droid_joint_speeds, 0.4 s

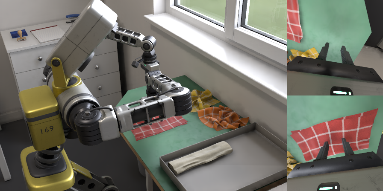R joints 94 9 -101 93 94 -80 -6, 397 29 27, 0 0 -100, -100 0 0, 43. L joints 117 42 -123 94 109 -76 43, 479 232 92, 0 0 -100, 1 100 0, 39. Torso joints 296. Base. Camera -151 -1078 875, 35 79 -50, 90 -44 -5

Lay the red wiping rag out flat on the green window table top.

[-0.04, -0.01, -0.03, -0.01, -0.04, 0.03, -0.02, 0.61, 0.00, 0.00, 0.00, 0.00, 0.00, 0.00, 0.00, 0.65, 0.000, 0.000, 0.000, 0.000]
